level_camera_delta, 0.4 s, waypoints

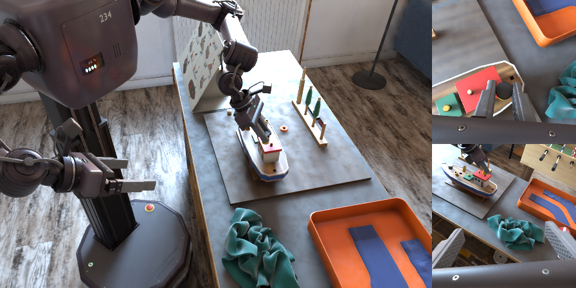R -171 543 478, 74 52 44, 63 -28 -72, 110. L 143 727 790, 55 82 -18, -32 0 -95, 21. Base. Camera 945, -1 69 72, 100 1 0

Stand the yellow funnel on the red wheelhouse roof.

R500500501500500500500 L523511517500500500480 B500500500
